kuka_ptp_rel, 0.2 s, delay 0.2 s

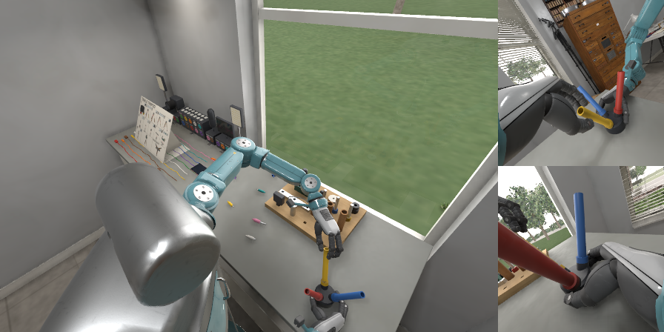R joints 57 15 -96 87 144 26 -11, 458 156 17, -3 93 -36, 100 3 0, 60, tips 15 9 124, 24 85 125, 7 83 125. L joints 70 77 -76 106 141 -40 -60, 456 246 146, 2 -47 -89, -52 75 -41, 28, tips 15 -25 124, 24 -68 125, 6 -68 125. Torso joints 274. Base. Camera 286 -167 863, -11 75 -65, 99 9 -6

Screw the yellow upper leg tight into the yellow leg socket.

R: GRIP(45.6)
L: PTP_REL {A1 3.78, A2 1.72, A3 -3.94, A4 5.25, A5 -19.71, A6 4.75, A7 28.66}
L: GRIP(28.1)
